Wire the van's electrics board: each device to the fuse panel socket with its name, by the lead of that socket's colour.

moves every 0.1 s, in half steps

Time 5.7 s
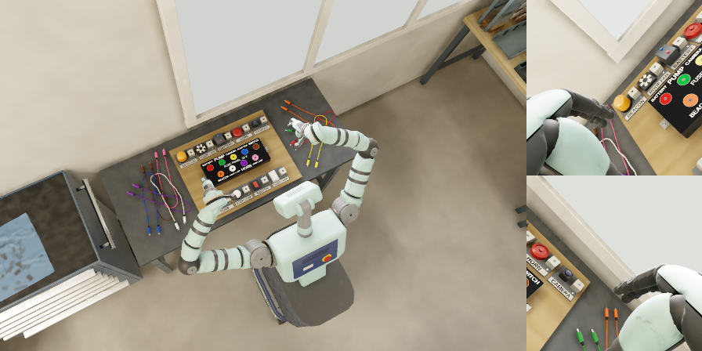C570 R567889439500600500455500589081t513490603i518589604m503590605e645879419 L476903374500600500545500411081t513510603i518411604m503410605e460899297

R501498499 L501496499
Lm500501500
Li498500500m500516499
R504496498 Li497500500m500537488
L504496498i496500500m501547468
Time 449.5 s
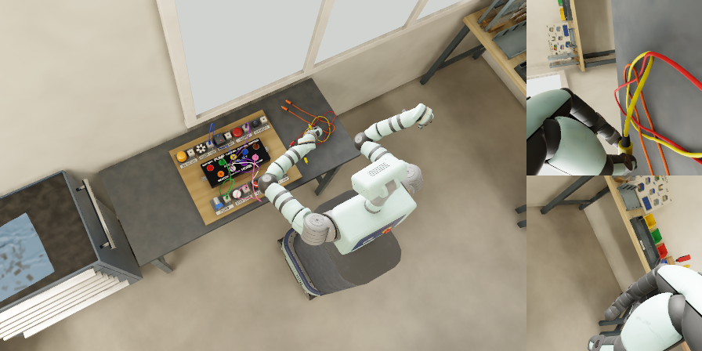C570 R725908464516597480579500562011t513523604i513555605m505537562e653917444 L598950476476568569405500468002t512471604i513451606m505463554e539909385

hold
L500476497501498493500
L500448497501496484500
L497418500500492473500
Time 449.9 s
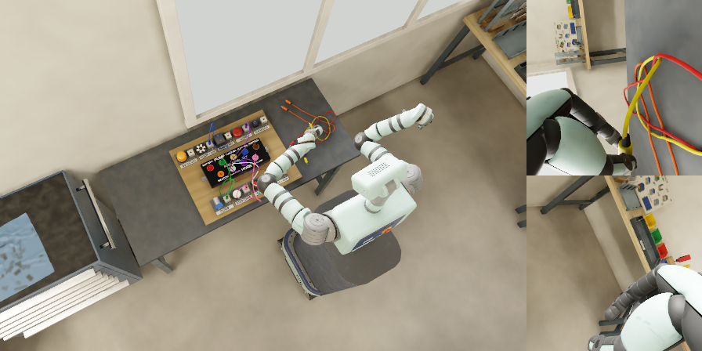C570 R725908464516597480579500562011t513523604i513555605m505537562e653917444 L598945476479569569406505466002t512471604i513451606m505463554e537907384

L497396500502486462500
L497382500505486456500
L497378503506486454500t502486495i503515494m500499499
L499378507508488453500t502483494i503517493
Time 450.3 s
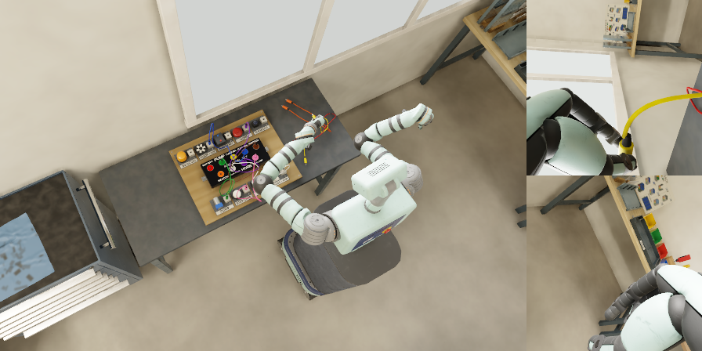C570 R725908464516597480579500562011t513523604i513555605m505537562e653917444 L598920477494572569416534457002t512471604i513452606m505463553e533903382

L500380508510490453500t503481493i504519492
L501380511513490455500t503479492i503521491
L501380514515490457500t504477490i505523489
L501382514518492457500t504476490i505524489
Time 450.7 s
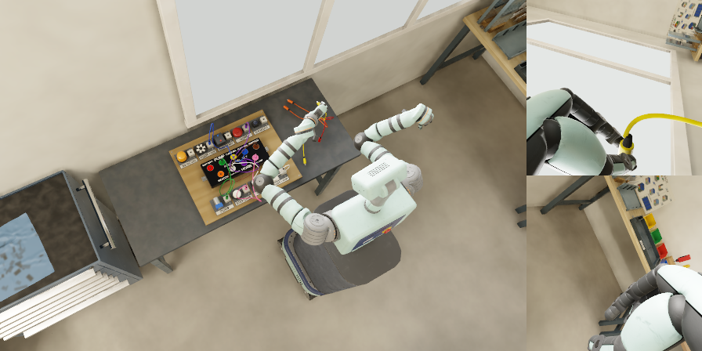C570 R725908464516597480579500562011t513523604i513555605m505537562e653917444 L599894480513565575437564456002t512471604i514452606m505462553e534903384

L501384514519492458500
L501382514524494459500
L502382513525494461500
L504384514525494463500
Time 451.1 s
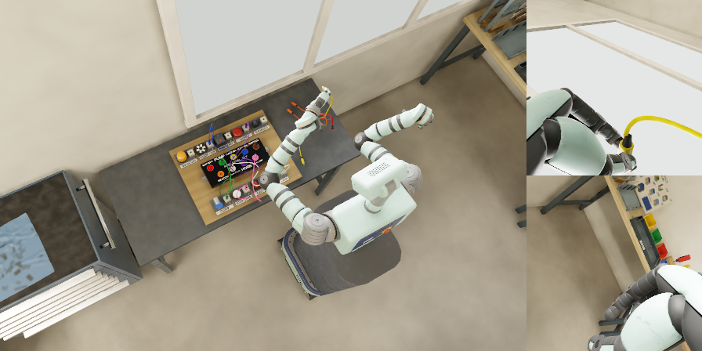C570 R725908464516597480579500562011t513523604i513555605m505537562e653917444 L599868484527546584463586465002t512471604i513452606m505462553e541905389

L502386515527494468500
L504384514520496478500
L505382515511498488500
L505378515507498495500
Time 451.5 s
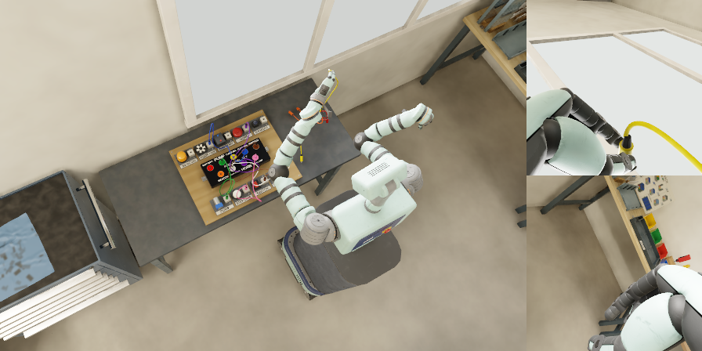C570 R725908464516597480579500562011t513523604i513555605m505537562e653917444 L600842488532530590479595476002t512471604i513452606m505462553e550898396

L504378514
L504380514
L504384514
L502398510
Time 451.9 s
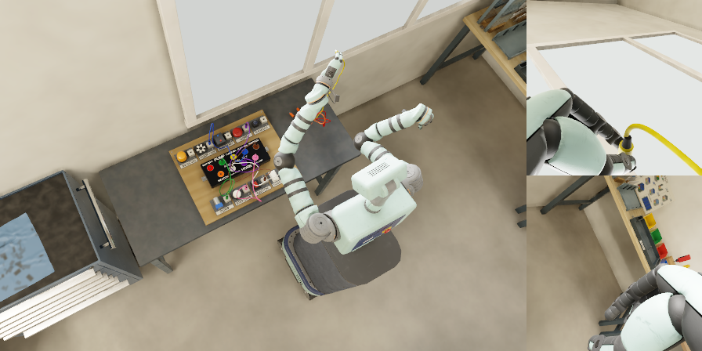C570 R725908464516597480579500562011t513523604i513555605m505537562e653917444 L601819492532528590480595477002t512471604i513452606m505462553e554874400

L502416507500500500500
L502438504
L499456501
L499478499
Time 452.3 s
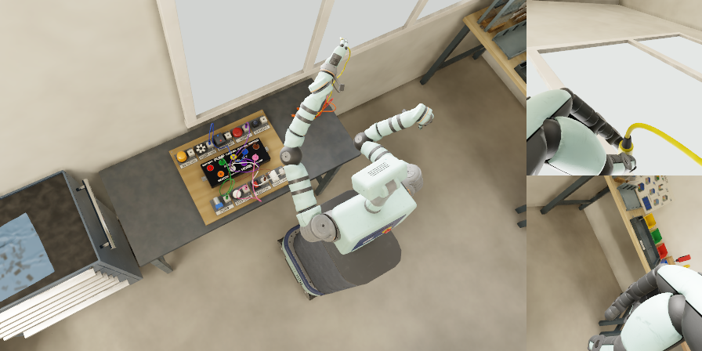C570 R725909464516597480579500562011t513523604i513555605m505537562e653917444 L602802494532529590480595477002t512471604i513452606m505462553e558858399

L498492496
hold
hold
hold
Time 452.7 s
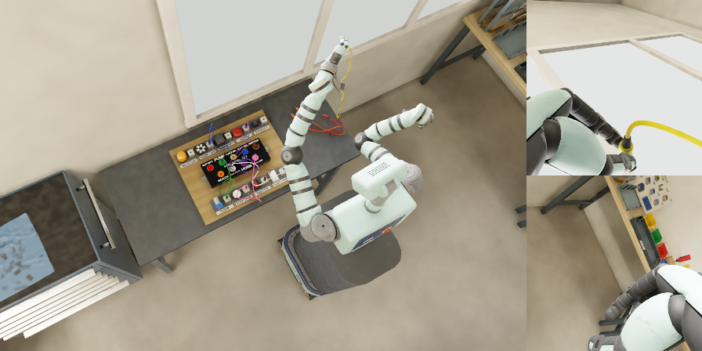C570 R725909464516597480579500562011t513523604i513555605m505537562e653917444 L602802495532529590480595477002t512471604i513452606m505462553e558858399

hold
L500498494
L498500493
Lt506476490i505523489
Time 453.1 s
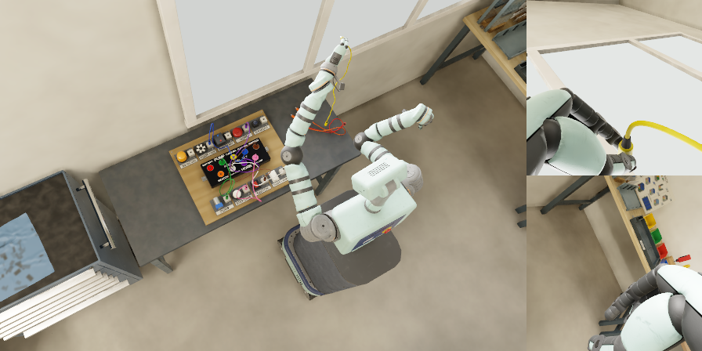C570 R725908464516597480579500562011t513523604i513555605m505537562e653917444 L602802494532529590480595477002t512471604i513452606m505462553e558858399

L500498494
hold
hold
hold
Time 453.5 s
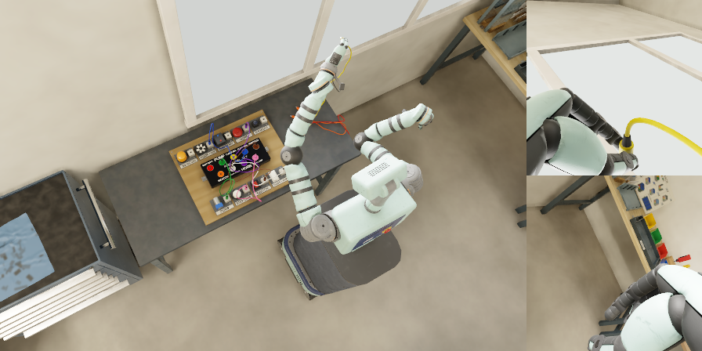C570 R725908464516597480579500562011t513523604i513555605m505537562e653917444 L602802494532529590480595477002t514472605i513453606m505462553e558858399

hold
hold
hold
hold
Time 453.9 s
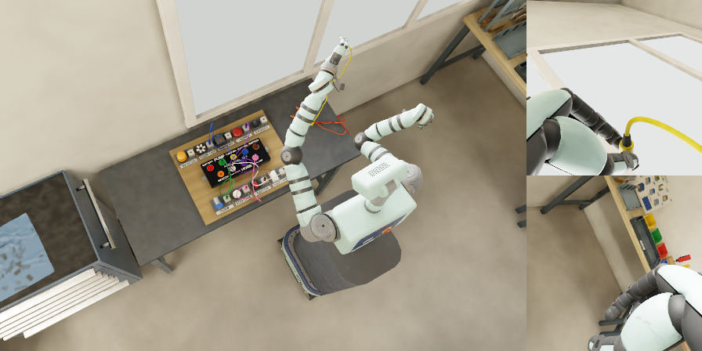C570 R725908464516597480579500562011t513523604i513555605m505537562e653917444 L602802494532529590480595477002t514472605i513453606m505462553e558858399

hold
hold
Lt502476489
hold
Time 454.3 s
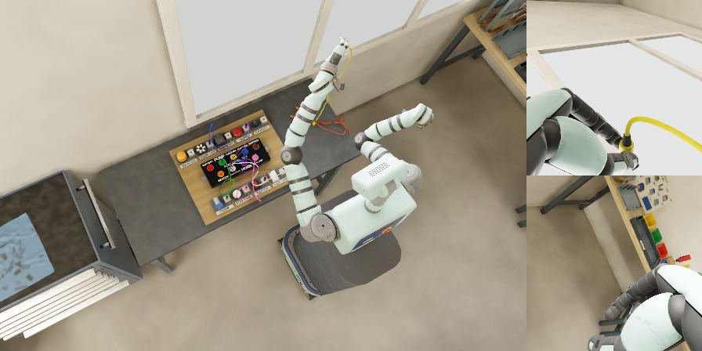C570 R725908464516597480579500562011t513523604i513555605m505537562e653917444 L602802494532529590480595477002t514472605i513452606m505462553e558858399

hold
hold
hold
hold
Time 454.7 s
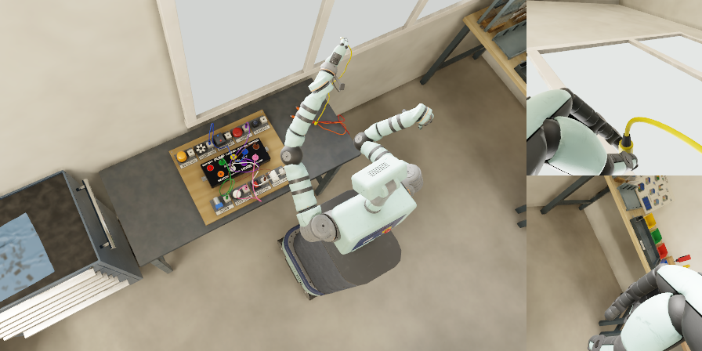C570 R725908464516597480579500562011t513523604i513555605m505537562e653917444 L602802494532529590480595477002t514471604i513452606m505462553e558858399

hold
hold
hold
hold
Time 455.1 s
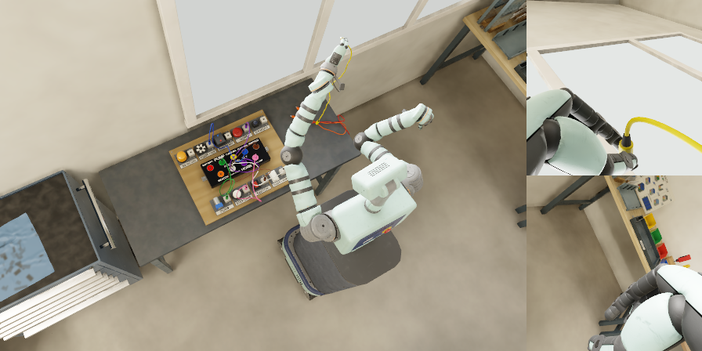C570 R725908464516597480579500562011t513523604i513555605m505537562e653917444 L602802494532529590480595477002t514471604i513452606m505462553e558858399

hold
hold
hold
hold
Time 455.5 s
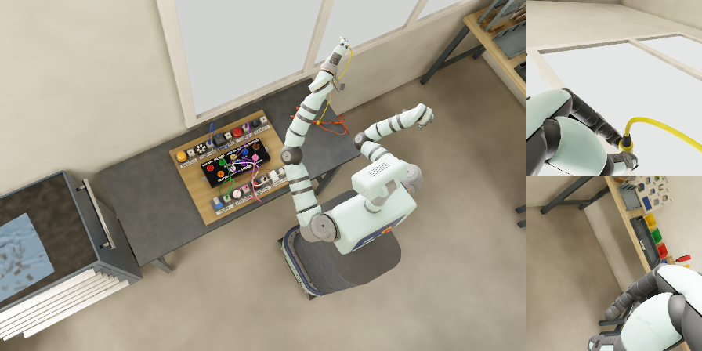C570 R725908464516597480579500562011t513523604i513555605m505537562e653917444 L602802494532529590480595477002t514471604i513452606m505462553e558858399

hold
hold
hold
hold
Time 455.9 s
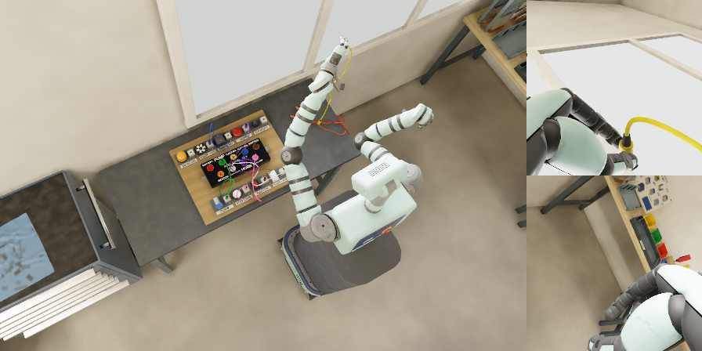C570 R725908464516597480579500562011t513523604i513555605m505537562e653917444 L602802494532529590480595477002t514471604i513452606m505462553e558858399

hold
hold
hold
hold
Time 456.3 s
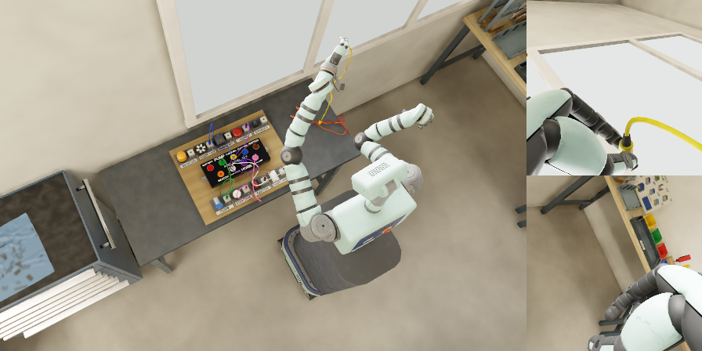C570 R725908464516597480579500562011t513523604i513555605m505537562e653917444 L602802494532529590480595477002t514471604i513452606m505462553e558858399

hold
hold
Lt501476490
hold
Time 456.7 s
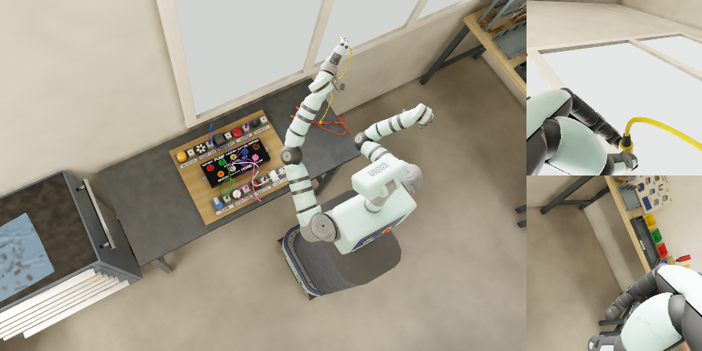C570 R725908464516597480579500562011t513523604i513555605m505537562e653917444 L602802494532529590480595477002t514471604i513452606m505462553e558858399

hold
hold
hold
hold
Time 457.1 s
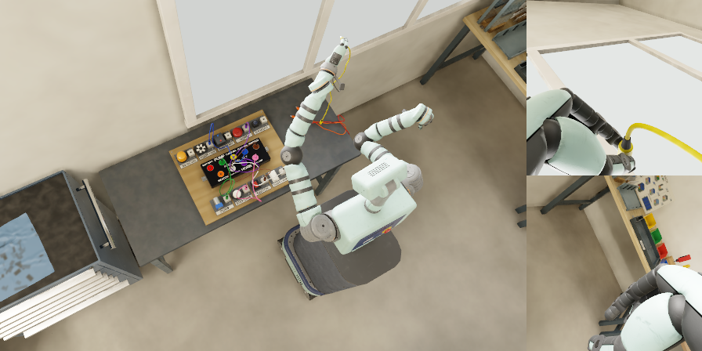C570 R725908464516597480579500562011t513523604i513555605m505537562e653917444 L602802494532529590480595477002t511471604i513452606m505462553e558858399

hold
Lt506476490
hold
L500496492
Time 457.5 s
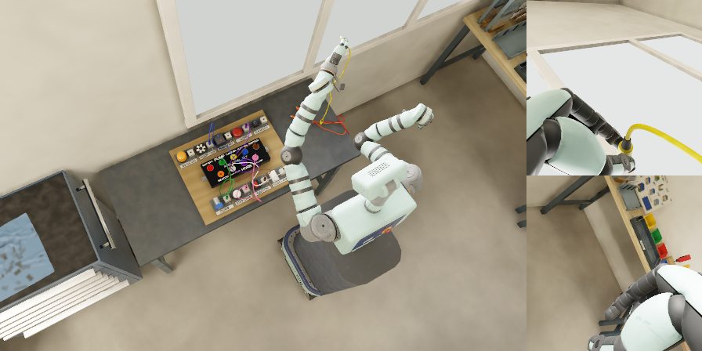C570 R725908464516597480579500562011t513523604i513555605m505537562e653917444 L602802494532529590480595477002t511471604i513452606m505462553e558858399

L501496487
L500498479
L501498466
L502498453
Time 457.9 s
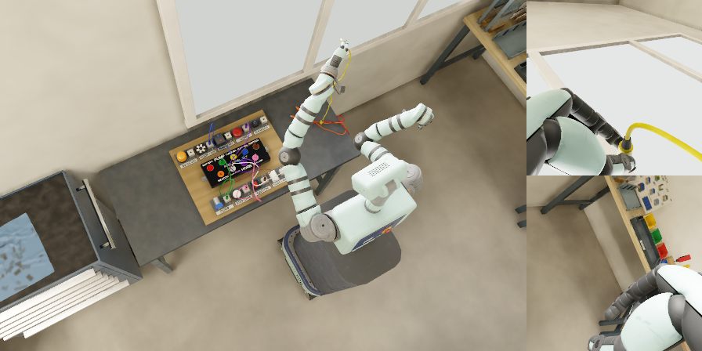C570 R725909464516597480579500562011t513523604i513555605m505537562e653917444 L602802491532529590480595477002t511471604i513452606m505462553e556861399

L503498446t505482493i503516493
L503496443t505484495i502514495
L503496443t505481493i503516494
L504498445t505479492i504519492
